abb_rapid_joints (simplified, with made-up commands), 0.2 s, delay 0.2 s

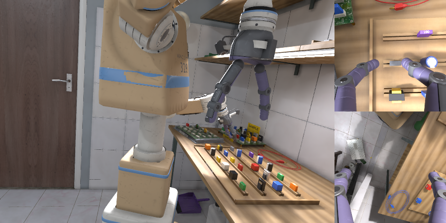R joints 150 59 -121 143 -81 34 129, 241 -343 1139, 0 0 -100, 77 64 0, 126, tips 0 -74 146, 0 74 147. L joints -7 6 -2 121 47 -82 65, 370 381 888, 49 17 -86, 32 -95 0, 37, tips 0 27 146, 0 -26 147. Torso joints 590. Base. Camera 158 -745 1204, -14 97 -19, 98 16 11
T_ROB_R: MoveAbsJ [150.2,59.3,-121.2,143.3,-80.8,34.1,128.5], v10, fine, tool0;
T_ROB_R: g_MoveTo 126.1;
T_ROB_R: Set_thumb [0.0,-74.4,146.1];
T_ROB_R: Set_index [0.0,73.7,146.7];
T_ROB_L: MoveAbsJ [-6.7,6.4,-2.4,120.8,47.4,-82.0,64.5], v10, fine, tool0;
T_ROB_L: g_MoveTo 36.6;
T_ROB_L: Set_thumb [0.0,26.8,146.1];
T_ROB_L: Set_index [0.0,-26.4,146.5];
Set_torso [590.3];
Set_base [0.0,0.0,0.0];

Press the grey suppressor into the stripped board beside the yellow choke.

T_ROB_R: MoveAbsJ [150.3,59.3,-121.2,143.3,-80.8,34.2,128.6], v10, fine, tool0;
T_ROB_R: Set_index [0.0,73.6,146.8];
T_ROB_L: MoveAbsJ [-6.2,9.2,-6.8,120.7,48.8,-82.4,68.2], v100, fine, tool0;
T_ROB_L: g_MoveTo 36.1;
T_ROB_L: Set_thumb [0.0,26.1,145.5];
T_ROB_L: Set_index [0.0,-25.7,146.5];
Set_base [0.0,0.1,0.0];
